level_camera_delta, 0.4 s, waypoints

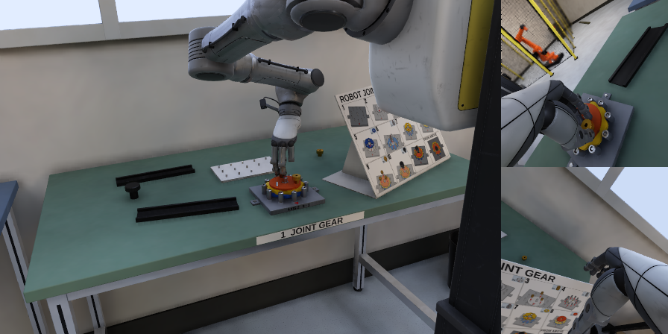R 501 161 1271, 0 100 0, -35 0 94, 104, tips 9 -10 133, 25 112 135, 7 113 135, -11 113 131. L 65 441 1082, 0 100 -1, 24 1 97, 15, tips 16 -36 134, 26 -67 135, 6 -67 135, -11 -46 60. Base. Camera 514, -2 37 93, 100 5 0

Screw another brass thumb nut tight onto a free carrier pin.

R501500500500500500500t500500500i500500500r500500500 L501495500501496501503t500501500i500498500m500498500r500501501 B500500500
